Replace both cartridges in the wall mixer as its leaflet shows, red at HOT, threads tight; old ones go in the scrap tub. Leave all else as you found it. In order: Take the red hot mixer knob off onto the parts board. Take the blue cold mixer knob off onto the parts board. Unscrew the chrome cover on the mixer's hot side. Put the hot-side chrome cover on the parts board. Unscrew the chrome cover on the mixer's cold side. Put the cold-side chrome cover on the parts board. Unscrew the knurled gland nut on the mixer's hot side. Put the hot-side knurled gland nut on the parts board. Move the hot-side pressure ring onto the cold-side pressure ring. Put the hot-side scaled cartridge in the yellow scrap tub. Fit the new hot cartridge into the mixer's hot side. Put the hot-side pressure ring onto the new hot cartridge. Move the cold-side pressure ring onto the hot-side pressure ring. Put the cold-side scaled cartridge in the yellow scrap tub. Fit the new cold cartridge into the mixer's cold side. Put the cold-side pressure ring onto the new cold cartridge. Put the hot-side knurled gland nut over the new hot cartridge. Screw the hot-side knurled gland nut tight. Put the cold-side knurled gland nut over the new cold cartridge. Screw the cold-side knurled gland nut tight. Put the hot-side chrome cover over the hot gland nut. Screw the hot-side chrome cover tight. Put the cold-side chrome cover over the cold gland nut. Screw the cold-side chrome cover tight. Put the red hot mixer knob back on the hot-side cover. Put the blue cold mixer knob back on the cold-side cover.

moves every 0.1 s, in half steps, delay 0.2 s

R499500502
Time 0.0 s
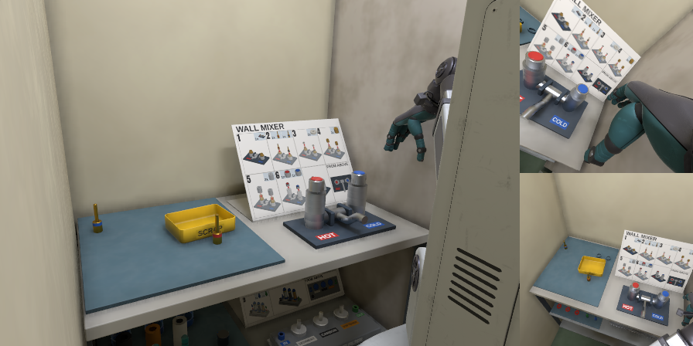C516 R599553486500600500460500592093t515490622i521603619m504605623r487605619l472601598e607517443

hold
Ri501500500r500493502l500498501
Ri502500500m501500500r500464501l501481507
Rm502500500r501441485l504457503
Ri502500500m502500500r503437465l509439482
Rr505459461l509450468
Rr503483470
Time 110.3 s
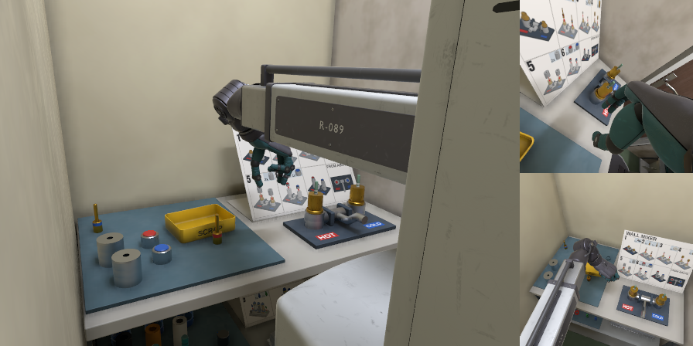C516 R514568466499600500591500541047t515517622i523578623m506578623r492531578l482532570e503518431

R561492538501540498500
R561492538501540498500
R560492537498540499500
R560496537498540499500
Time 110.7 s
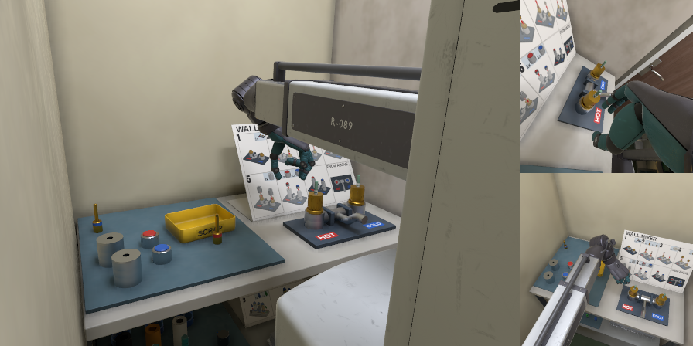C516 R526566473500600500599500513047t515517622i523578623m506578623r492531578l482532570e510516445

R558500536500538500500
R548510529500532500500
R536516522501524498500
R519512512499514497500
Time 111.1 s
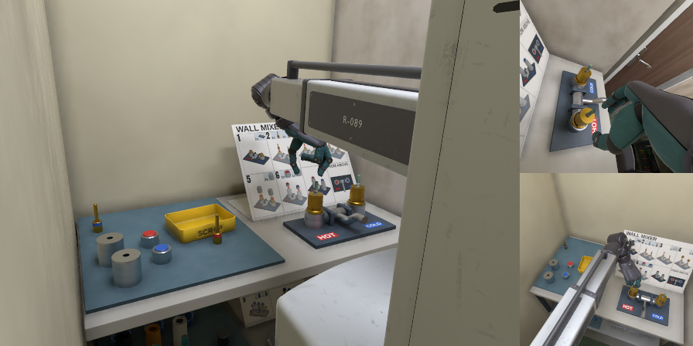C516 R537565479499600500599501487047t515517622i523578623m506578623r492531578l482532570e517516456

hold
hold
R502510501
R502522501
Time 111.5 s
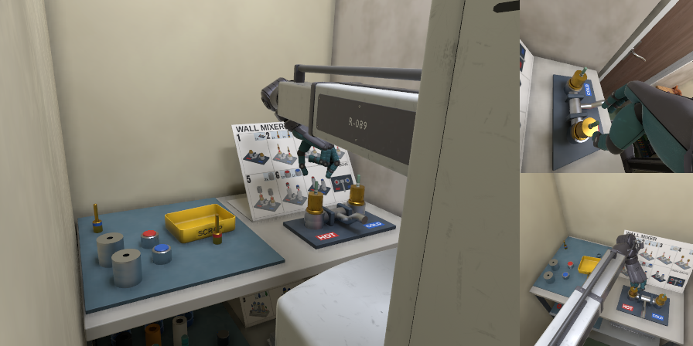C516 R542568482500600500597500476047t515517622i523578623m506578623r492531578l482532570e521518461

R501532503
R501538503
R499544502
R500544500t500502500i500498500m500499500
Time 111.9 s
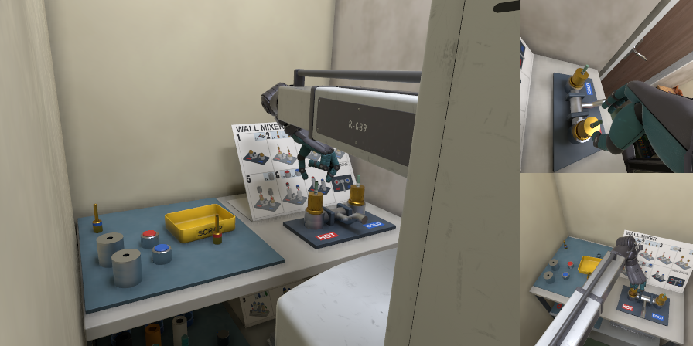C516 R542573482500600500597500476047t515517622i523578623m506578623r492531578l482532570e521523462

R500542500t500501500i500499500
R502538501t501511498i500495499m500495499r500500498l500500499
R501530503t500501500i500499500m500499500r499500500l500500501
R501520503t500501500i500499500
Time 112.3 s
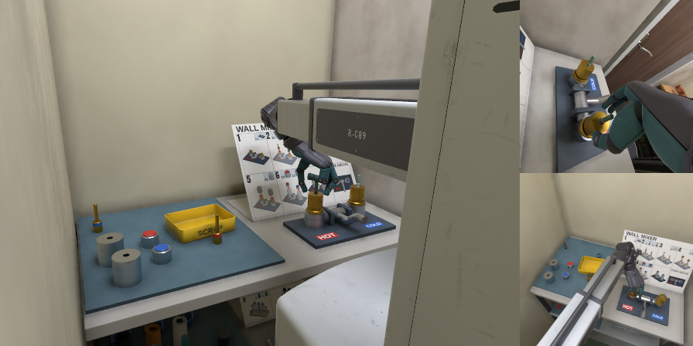C516 R542581482500600500597499476044t515518622i523577623m506577623r492531578l482532570e521531461

R500510500t501512498i500494500m500494499r500499498l501500499
Rt502525492i499486498m500487496r501499496l502499496
Rt502527491i499486498m500486496
Rt499504500i500499500m500498500r500501501l500501502
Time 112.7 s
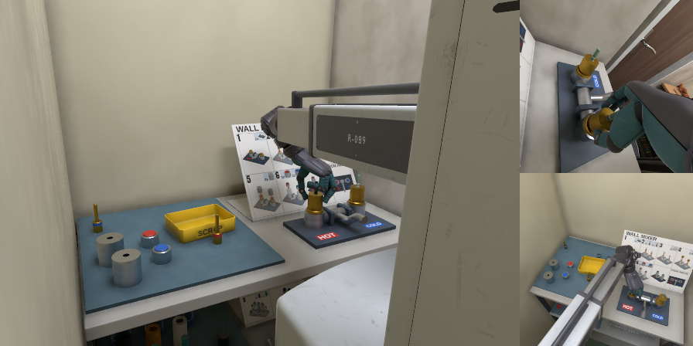C516 R542585482500600500597500476035t516523621i523573623m506574622r491531578l482532569e521533462

Rt501520494i499491498m499490498r500500499l500501501
Rt504535485i498482496m499482494r500499496l500500498
R502500501t505541480i498479494m499479492r500499496l501499496
Rt505542479i497478494m500478491r500499496l501499496
Rr500499496l501500496
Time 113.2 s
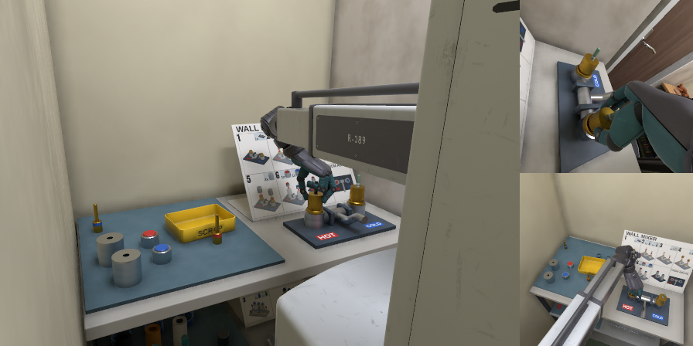C516 R542585482500600500597500476032t516524621i524570622m506572622r492531575l482532567e521533462

Rr500499496l501500496
R502500501500498500500r500499496l501500496
R502500501500494500500m498478492r500499496l501500496
R502500501500486500500
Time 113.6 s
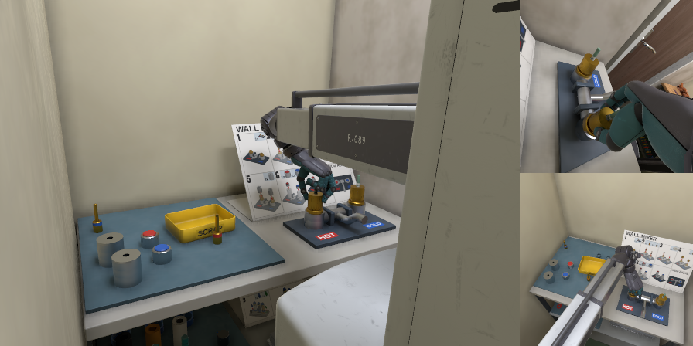C516 R542585482500600500597500476031t516525622i523570623m507572622r492529570l483531561e521533462

R502500501500474500500r500500496l500500498
R500500500500452500500
R500500500502432501500
R499500502502416501500t499541479m501481492r500500497
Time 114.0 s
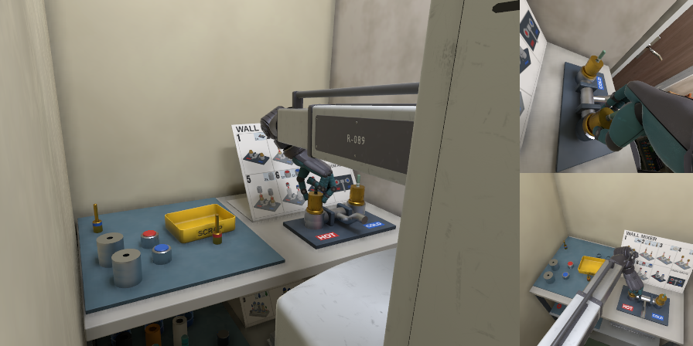C516 R542585482500600499600500490030t519525622i522570623m505570622r492528566l483531557e521533459

R498500503502404501500
R498500503502398501500t493540479i500476493
R498500503503396499500
R499500502503398499500
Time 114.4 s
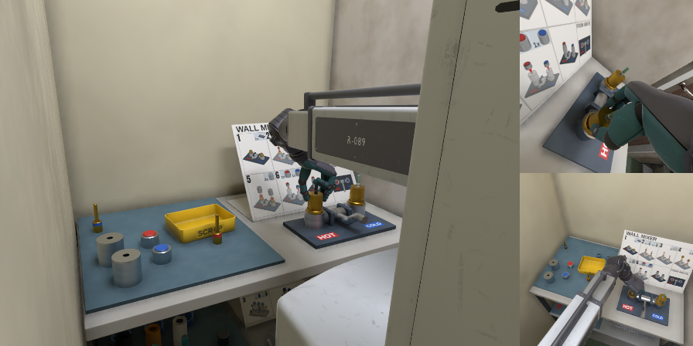C516 R542585482500600499586501551029t522526621i522571623m504570622r492528565l483531557e526532444

R500500500502400501500t500540479i497479494m500479491
R503500499502400501500
R503500499502400501500
R504500500499400502500
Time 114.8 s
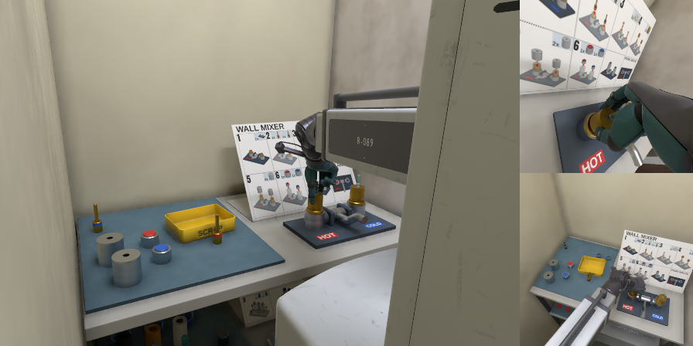C516 R541585482501600500520500598030t514525621i524569622m505572623r492528564l483531557e543532430

R504500500499400502500
R503500502499400502500
R503500502499398502500
R503498502499398502500
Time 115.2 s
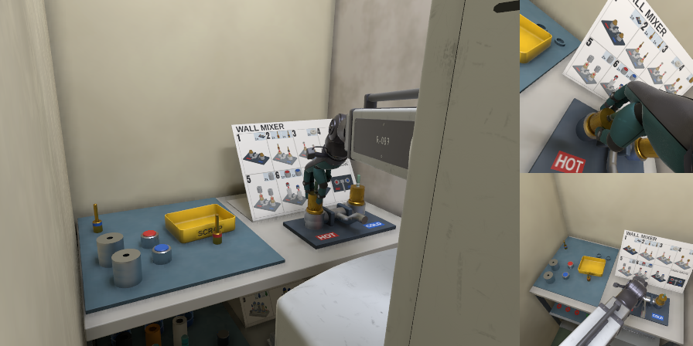C516 R541585481501600500458501591030t514526621i524570623m505572623r492528564l483531557e555532432

R502498504498400503500
R502498504498408503500
R501498506498420503500t503532487i498484497m500482494
R501498506497440501500t501512497i499495499m500494498r500500499
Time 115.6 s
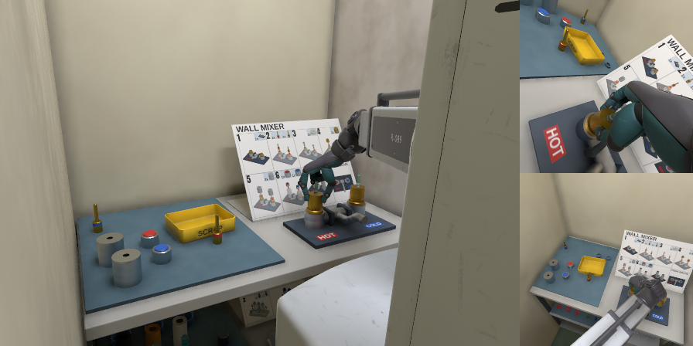C516 R542585481501600501406500533030t514525621i524569622m505572622r492528564l483531557e567532450

R500498504497462501500t499500500i500501500m500501500r500500501
Rt498499500r499500500
R499500502497498501500m500501500r500500499
R499500502497504501500t498500499i500501500m500501500r500500499
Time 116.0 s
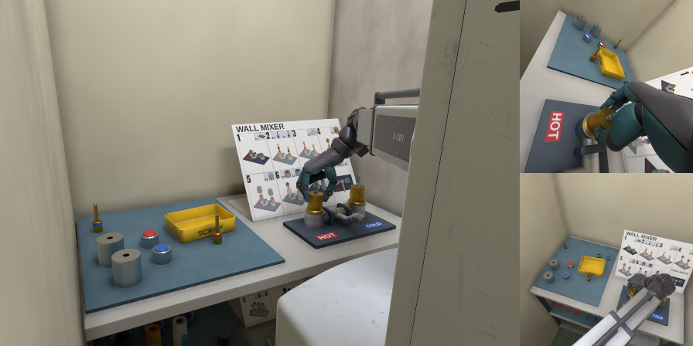C516 R542585481500600501400500504034t516523622i524571623m505573623r493528565l483531557e568532458

Rt499498499i500503500m500503500
Rt499494499i500508500m500507500r500500503l500500503
Rt500489500i500511500m501510500l500500505
Rt500492500i500508500m501507500r499502509l499501510
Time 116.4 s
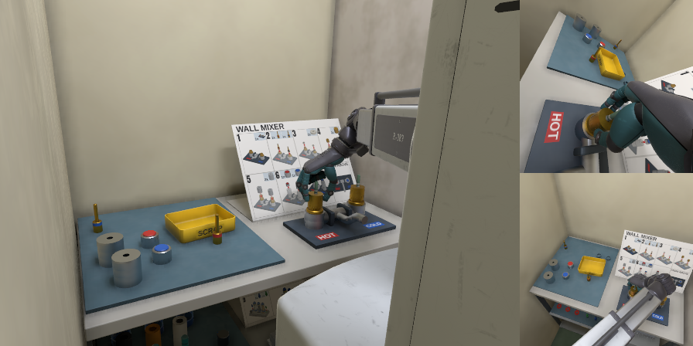C516 R542585481500600500400500505038t514521621i524573623m505575623r492528565l483531557e568532459

R500500500500502500500t501496501i500503500m501503500l500501506
R500500500500510500500m501499500r499501504
R499500502500524500500t501501500i500499500m500498500r500501503l500501502
R499500502498546499500t500501500m500498500r500501503l500501502
